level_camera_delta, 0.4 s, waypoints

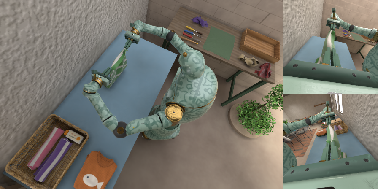R -21 790 763, -42 21 -88, -90 0 44, 5. L -126 788 547, 42 20 88, 90 -1 -43, 5. Base. Camera 1148, 11 90 43, 99 -12 0

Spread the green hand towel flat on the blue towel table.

R537544482497499500495 L536545482503501498501 B500500500
